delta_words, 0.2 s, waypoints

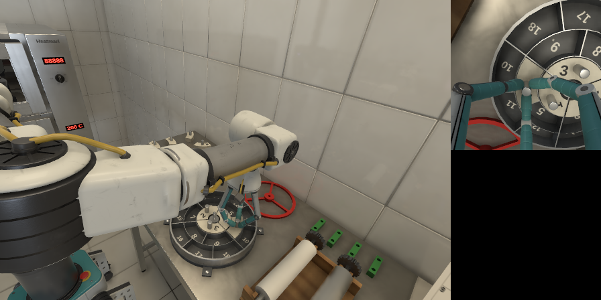R 69 490 423, 0 100 2, -74 -1 67, 10, tips 0 -10 199, 9 6 199, -11 7 199. Base. Camera 543, 4 51 86, 100 -7 0

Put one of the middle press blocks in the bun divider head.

R left 1 up 15 open 2t500500500i501501500m499501500 B500500500
